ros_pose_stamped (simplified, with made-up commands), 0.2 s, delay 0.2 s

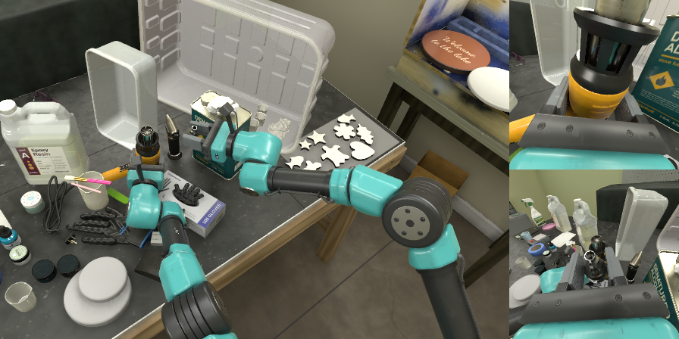R 869 -1 285, 79 61 -9, 62 -78 8, 35. L 994 79 120, 87 -50 4, -49 -87 -8, 67. Camera 220 333 1045, 48 -41 -77, -56 -82 9
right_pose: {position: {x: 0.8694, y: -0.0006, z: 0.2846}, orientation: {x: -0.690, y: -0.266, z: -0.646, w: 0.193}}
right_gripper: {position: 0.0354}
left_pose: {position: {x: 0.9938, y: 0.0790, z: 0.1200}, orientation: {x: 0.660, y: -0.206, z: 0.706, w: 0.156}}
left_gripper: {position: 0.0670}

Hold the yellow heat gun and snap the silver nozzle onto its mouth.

right_pose: {position: {x: 0.8970, y: 0.0298, z: 0.2765}, orientation: {x: -0.688, y: -0.262, z: -0.650, w: 0.190}}
right_gripper: {position: 0.0250}
left_pose: {position: {x: 0.9940, y: 0.0789, z: 0.1160}, orientation: {x: 0.659, y: -0.208, z: 0.706, w: 0.155}}
left_gripper: {position: 0.0570}
